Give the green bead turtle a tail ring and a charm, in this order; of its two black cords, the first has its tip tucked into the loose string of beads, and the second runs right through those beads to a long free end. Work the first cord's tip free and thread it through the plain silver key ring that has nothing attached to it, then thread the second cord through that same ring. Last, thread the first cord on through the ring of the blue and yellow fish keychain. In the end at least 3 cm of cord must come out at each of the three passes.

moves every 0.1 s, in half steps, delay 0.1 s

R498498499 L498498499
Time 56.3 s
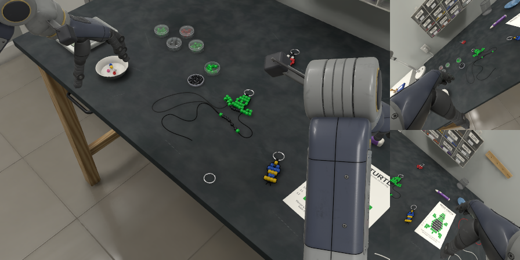C548 R550623353500600500570500571096t515488623i521606624m504606625r487607622l472604602e531620274 L443633417500600500429500429096t515512623i521394624m504394625r487393622l472396602e367633387

Lm500502500
Li498500500m500519499r500511501l500502501
R499500497 L499500497i496500500m500544485r500542494l502524507
Li495500500m501556462r502564467l506554496
Lm502542456r503552448l507562468
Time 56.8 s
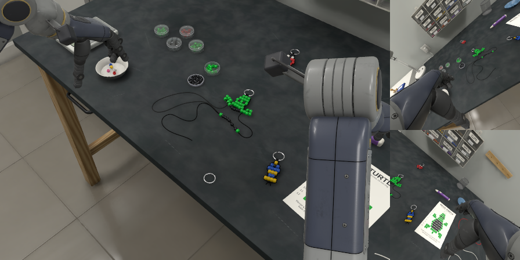C548 R550623353500600500570500571096t515488623i521606624m504606625r487607622l472604602e531620274 L443633417500600500429500429081t515512623i517394624m504438610r488436614l474422609e367633387

Li498500500m502518468r502523455l504538454
Lm501504487r501503475l502512463
Lm501501494l500499483
Lm500500495r500500498
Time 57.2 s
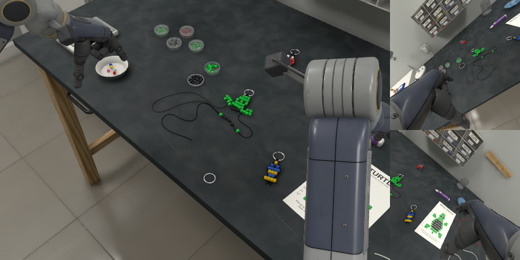C548 R550623353500600500570500571096t515488623i521606624m504606625r487607622l472604602e531620274 L443633417500600500429500429072t515512623i516395624m506456579r490460568l478461563e367633387

Rm500498500 Lm500500496r500500499
Ri498500500m500481499r500489501l500498501 Lr500500499
Ri496500500m500456485r500458494l502476507
Ri495500500m502444462r502436467l506446496
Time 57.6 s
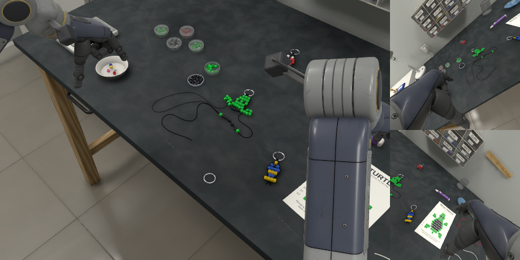C548 R550623353500600500570500571096t515488623i520606624m504595625r487600622l472603603e531620274 L443633417500600500429500429072t515512623i516394624m506456574r490460567l478461560e367633387

Rm502458456r503448447l507438468
Ri498500500m502482468r502476456l504462454
Rm501496486l502488462
Rm500499494l500500484
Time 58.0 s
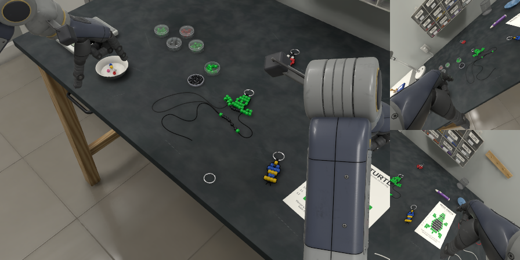C548 R550623353500600500571500571071t515488623i516604624m506544580r490540572l478538570e531620274 L443633417500600500429500429072t515512623i516394624m506456574r490460566l478461560e367633387

Rt500501500i500499500m500500496r500501495l501500494 Lt500499500i500501500
R482510505503498502500t500509501i500491501m500500497 L508504503500490500500t500491501i500509501
R456526519506494509500t500513501i500488501 L523514508500476500500t500489501i500512501
R440538526510492511500t500514499i499485495r500500499 L533520512500468500500t500486500i499516496
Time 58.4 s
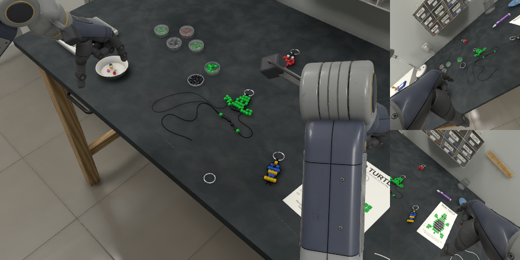C548 R547624355498600501570500572064t515493624i516599625m506544575r490540567l479539559e531621274 L444634417500600500434500425064t515507624i516400625m506456574r490460566l478461560e368633387

R436540528510490511500t500512493i500486489 L536522514501466498500t500488494i500514489
R436540528508490513500t500513486i501486483 L535522513503466499500t500487487i501514483
R436540528510490514500t500511485i501489488 L535520513502464501500t500488484i501511487
R436540528511492512500t501512488i501491493e469532499 L536520511500464500500t501490487i501510493
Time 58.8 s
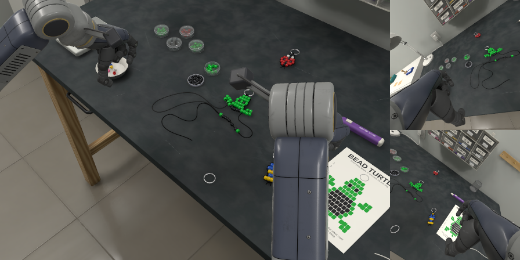C548 R531635362487599509563502577033t516513612i516578609m506544575r490540566l479539559e522631275 L453640421500600500459500409033t516488613i516422609m506456574r490460566l478461560e379634391

R436540528511492512500t500504498i500497499m500500499r500500499 L536522511500466500500t501487494i501510499
R438540526510490511500t501512496i502490496m500500497r500500497l500501498 L535522513500466500500t501490498i501512500
R438540526508490513500t500503499i500499500m500499500r500500499l500500501 L535520513503466499500t501489499i500505500e547490516
R436540528510492514500t501507497i501493498m500500499l500500499 L535520513503466499500i501505500
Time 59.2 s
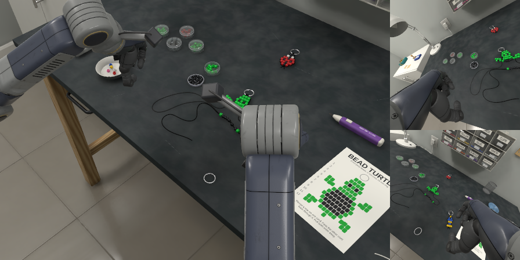C548 R519643368479597514558501581020t516522607i517570606m506544573r490540565l479539558e517637275 L460644424500600499481499402016t517476607i517434608m506456574r490460566l478461560e387633393

R436540528511492512500t500498500i499504502m500500502r500500502l500500501 L535522513500466500500t501495500
R439540527510490511500m500500501r500500501 L535522513500466500500t500502500i500501499
R439540527510490511500i499504501m500500501 L536522511500466500500t500499498i501508496m500500499r500500498l501500498
R450540522508494510500e471518493 L536522511501466498500t500499500i500501500m500500501r500500499l501500500
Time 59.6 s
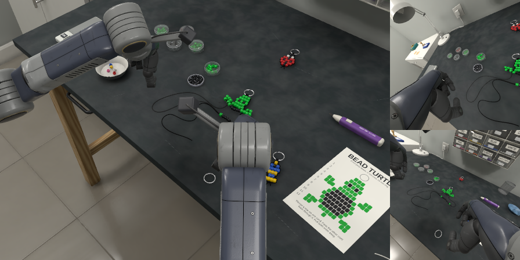C548 R505652375469593518552501585020t516522606i517572608m506543574r490540566l478539559e509643275 L468649427500600500507500400010t517472606i518436607m506456574r490460566l478461560e398631395

R464540515507496507500 L531522511501468498500t500496499i500504499m500500499l501500499
R480540506504498505500 L523526508500476500500t501489496i501508497m500500497r500500498l500500498
R490542501 L514534504500486500500t500499501i500498501m500500501r500500501l500500501
R498542499 L506538502m500500502l500500501
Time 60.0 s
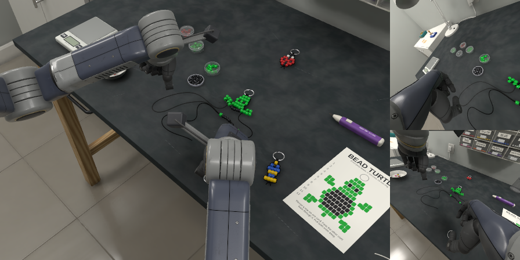C548 R497662378463591521550500587021t516522606i517572607m506543574r490540566l478539559e501648272 L475656430500600500529500404000t518464604i519444605m506457572r490460564l479461558e409630394

R500542500 L500542500m500500502
R498530499 L498544499t500503501e493510493
R499512497 L498544499
L498530499
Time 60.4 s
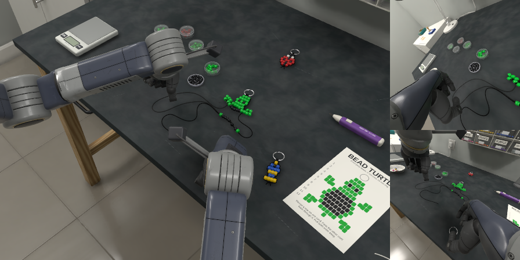C548 R497669378463591521550500587021t516522606i517572607m506543574r490540566l478539559e497649270 L475666430500600500529500404007t517469607i518437608m506457574r490460566l479461560e407633392

hold
L499500497
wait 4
L497498498
R499498497
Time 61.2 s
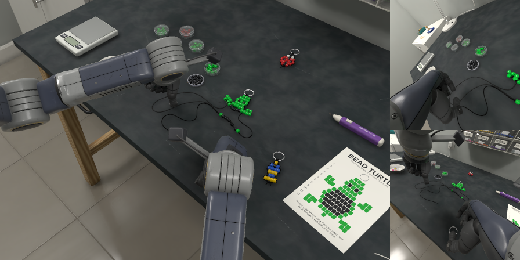C548 R498668378464591521550500587021t516522606i517572607m506543574r490540566l478539559e497649270 L475668430500600500529500404007t517469607i518437608m506457574r490460566l479461560e407634392

hold
R498498499
L501498498
R499502497 L501502498
R501516496 L505518496500498500500
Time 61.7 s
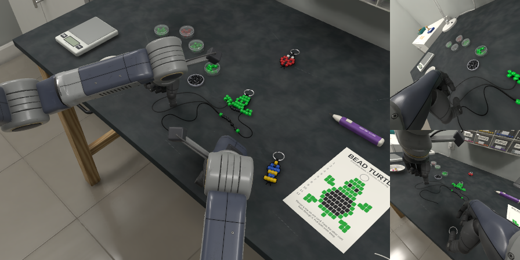C548 R498669378464591521550500587021t516522606i517572607m506543574r490540566l478539559e497650270 L475668430500600500529500404007t517469607i518437608m506457574r490460566l479461560e407634391

R501530496 L508534495
R499530497 L504534498
R499524497 L500526500502500501500
R499518497 L496518499
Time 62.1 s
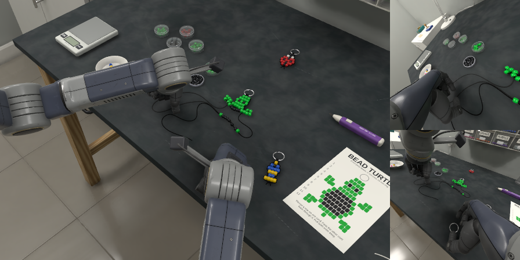C548 R498675377463591521550500587021t516522606i517572607m506543574r490540566l478539559e494651269 L476675430500600500530500405007t517469607i518437608m506457574r490460566l479461560e407636389

R499514497 L496514499
L496512499
L497512501
hold
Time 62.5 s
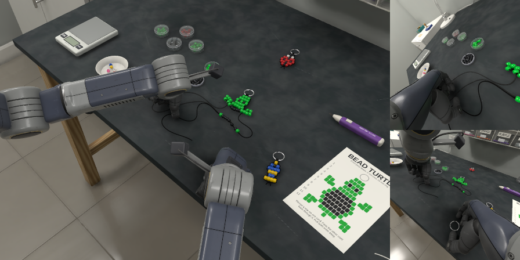C548 R498677377464591521550500587021t516522606i517572607m506543574r490540566l478539559e493651268 L475677430500600500530501405007t517469606i518438607m506457574r490460566l479461560e407636389

Li499499501
hold
hold
L497508498
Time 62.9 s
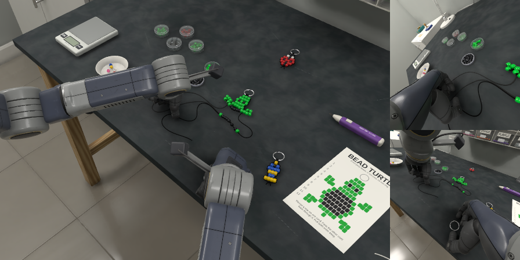C548 R498677377464591521550500587021t516522606i517572607m506543574r490540566l478539559e493651268 L475677430500600501530501405007t517469606i518438607m506457574r490460566l479461560e407636389

L497510498
L497512498i499498502
hold
hold
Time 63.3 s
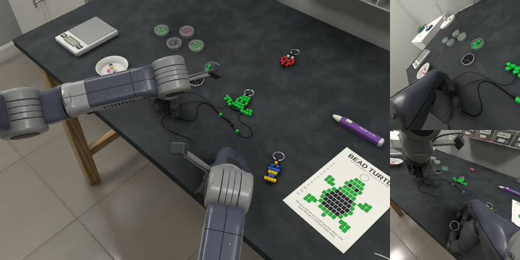C548 R498676377464591521550500587021t516522606i517572607m506543574r490540566l478539559e493651268 L475677430500600501530501405006t517469606i518438607m506457574r490460566l479461560e407637389

Lt500496501i500503502
Li500504501
hold
Lt500497500i500504500
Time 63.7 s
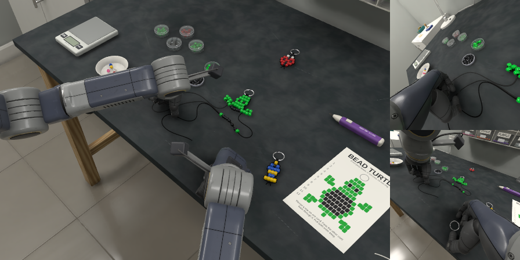C548 R498677377464591521550500587021t516522606i517572607m506543574r490540566l478539559e493651268 L475677430500600501530501405002t517466606i518440607m506457574r490460566l479461560e407637389

Li500504501
Lt500500501
Lt500504501i500503502
Li500503502
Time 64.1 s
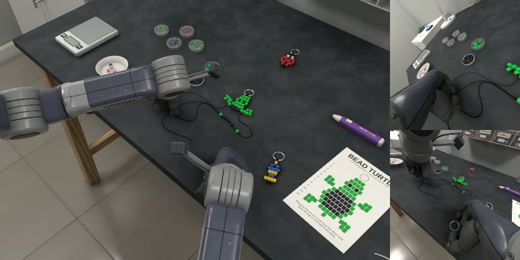C548 R498677377464591521550500587021t516522606i517572607m506543574r490540566l478539559e493651268 L475678431500600501530501405000t517464606i519445607m506457574r490460566l479461560e407637389

Li500503501
Li500503501
Lt500499500i500500501r500500499
Lt500497499i500501500m500500497r500500497l500500497
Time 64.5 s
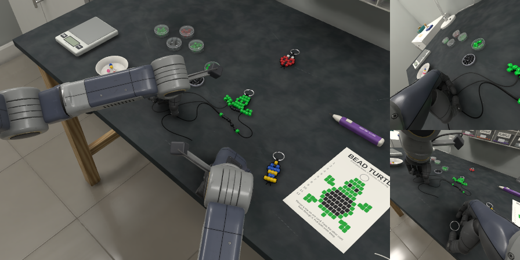C548 R498677377464591521550500587021t516522606i517572607m506543574r490540566l478539559e493651268 L475678431500600501530501405000t517466605i519448606m506457574r490460566l479461560e407637389

Lt500496499l501500497
Li500501500m500500497r500500497
Li500501501m500500497r500500497l501499498
Lm500500497l500500498
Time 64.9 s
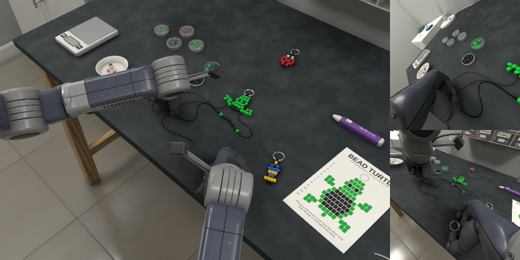C548 R498677377464591521550500587021t516522606i517572607m506543574r490540566l478539559e493651268 L475678431500600501530501405000t517462604i520449605m507457571r490460563l479461557e407637388

Lm500500497r500500497l500500498
Lt501499500m500500497r500500497l500500498
Li500501501m500500497l500499498
L499508494t501498500m500500497r500499498l500499498
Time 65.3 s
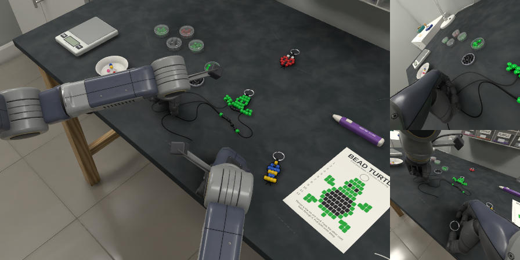C548 R498677377464591521550500587021t516522606i517572607m506543574r490540566l478539559e493651268 L475678430500600501530501405000t518462604i520450605m507456566r490460559l479460554e407637388

L499506494i500502501l500499498
Lt500497500m500499498r500499498
Lm500499498l500499499
Li500502500r499499499l500499499
